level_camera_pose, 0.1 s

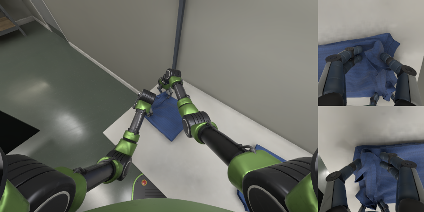R 44 782 602, 7 100 -5, 78 -9 -61, 40, tips 0 -30 145, 12 28 146, -12 28 146. L -79 783 453, 8 99 -6, -49 9 87, 41, tips 0 31 145, 12 -27 146, -12 -27 146. Base. Head 0 57. Camera 1622, 0 84 54, 100 0 0
R511696400507600495578491439040t500500500i500500500m500500500 L480696363508599494451509587041t500500500i500500500m500500500 B500500500 E500500

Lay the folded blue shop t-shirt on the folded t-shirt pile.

R511695400502600498579498438032t500507499i500495500m500495500 L480696363502600499450502587032t500493498i500505499m500505499
